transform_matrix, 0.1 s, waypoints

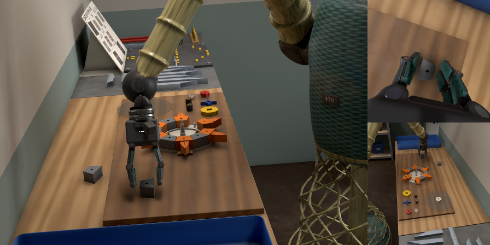R 798 -75 62, 21 31 -93, 83 -56 0, 52. Camera 1462 1033 704, -54 -76 -36, -80 60 -6
matrix: 0.521 0.827 0.211 0.798 0.767 -0.562 0.309 -0.075 0.375 0.001 -0.927 0.062; gripper: 0.052

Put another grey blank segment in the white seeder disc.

matrix: 0.520 0.827 0.212 0.798 0.767 -0.562 0.310 -0.075 0.375 0.001 -0.927 0.062; gripper: 0.005
